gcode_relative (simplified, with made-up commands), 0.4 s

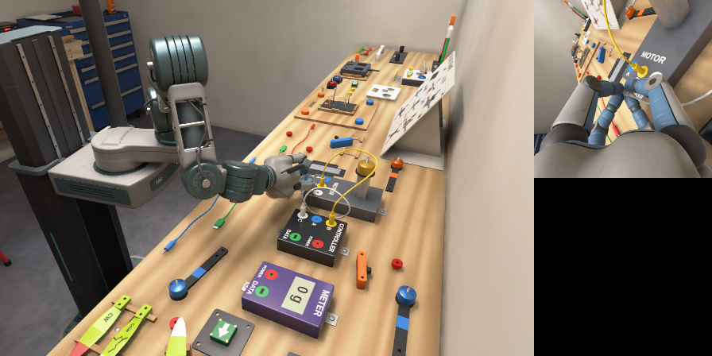R 565 51 72, 38 83 -40, -26 -32 -91, 8, tips 0 -11 155, 17 0 157, 0 16 157, -11 0 154. Base. Camera 677 -719 570, -22 81 -55, 96 26 1

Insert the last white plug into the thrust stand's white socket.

G91 G1 X3.3 Y-2.2 Z28.3 A-27.0 B-23.5 C10.7 S0.0
